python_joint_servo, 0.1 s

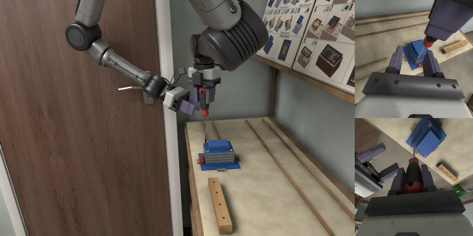R joints 35 -5 -92 83 35 -87 48, 267 157 233, 0 1 -100, 68 -73 0, 33. L joints -35 25 -14 97 -43 19 49, 242 215 186, 75 -55 -36, -59 -81 0, 45. Torso joints 691. Base. Camera 70 -701 489, 11 93 -34, 99 -14 -5
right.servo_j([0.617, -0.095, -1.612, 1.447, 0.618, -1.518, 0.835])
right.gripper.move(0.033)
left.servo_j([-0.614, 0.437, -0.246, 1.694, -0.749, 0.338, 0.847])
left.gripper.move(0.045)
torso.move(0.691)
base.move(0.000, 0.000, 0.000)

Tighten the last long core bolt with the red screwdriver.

right.servo_j([0.709, -0.105, -1.717, 1.446, 0.720, -1.456, 0.401])
right.gripper.move(0.000)
